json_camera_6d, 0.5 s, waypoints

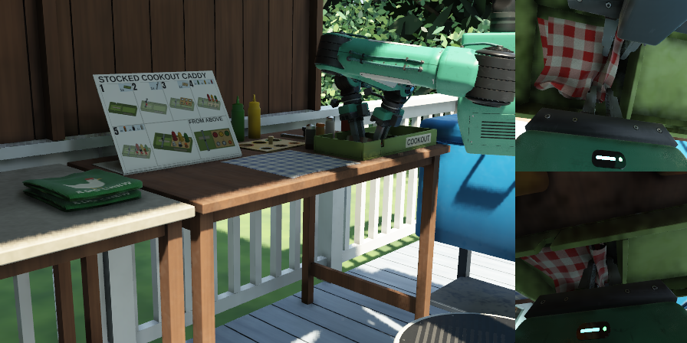R 345 -109 1946, 19 98 2, 72 -15 68, 22. L 393 -96 1881, -24 87 44, 72 -15 68, 17. Base. Camera 1142, 0 -98 -21
{"right": {"position": [0.345, -0.109, 1.946], "rotation": [-0.668, 0.116, 0.735, 0.719, -0.150, 0.678], "gripper": 0.022}, "left": {"position": [0.393, -0.096, 1.881], "rotation": [-0.651, -0.476, 0.591, 0.721, -0.145, 0.678], "gripper": 0.017}, "base": [0.000, 0.000, 0.000]}

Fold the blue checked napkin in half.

{"right": {"position": [0.342, -0.158, 1.933], "rotation": [-0.668, 0.111, 0.736, 0.719, -0.155, 0.677], "gripper": 0.025}, "left": {"position": [0.393, -0.129, 1.872], "rotation": [-0.651, -0.475, 0.592, 0.721, -0.145, 0.678], "gripper": 0.022}, "base": [0.000, 0.000, 0.000]}
